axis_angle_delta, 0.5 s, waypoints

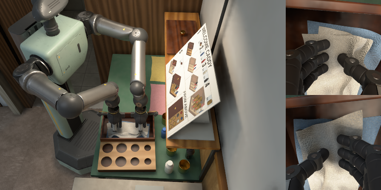R 439 -114 838, 5 -9 -99, -43 89 -11, 13, tips 0 -16 145, 23 15 146, 0 15 146, -23 15 146. L 565 -48 836, 5 -10 -99, 45 -89 11, 13, tips 0 16 145, 23 -14 147, 0 -15 146, -23 -15 147. Base. Camera 908 -696 2065, -28 55 -78, 89 45 0

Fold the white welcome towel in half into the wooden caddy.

right position: 0.0 -0.1 -0.4; gripper: 1.3; thumb: 0.0 0.0 0.0; index: 0.0 0.0 0.0; middle: 0.0 0.0 0.0; ring: 0.0 0.0 0.0
left position: 0.0 -0.1 -0.2; thumb: 0.0 0.0 0.0; index: 0.0 0.0 0.0; middle: 0.0 0.0 0.0; ring: 0.0 0.0 0.0
base: 0.0 0.0 0.0
